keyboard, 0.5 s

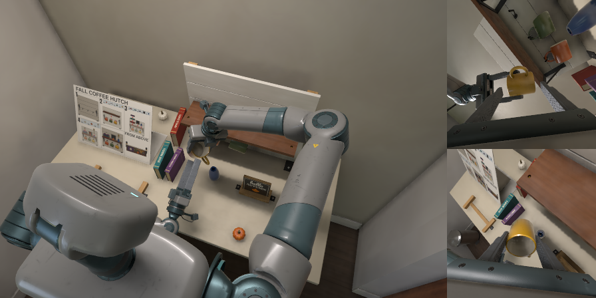R -115 930 631, -32 93 17, 93 27 26, 71. L -138 962 587, 33 -34 88, -36 81 46, 104. Base. Camera 1200, -2 83 56, 100 2 0

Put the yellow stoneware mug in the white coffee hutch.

R> x10 L> d16 r15 w40
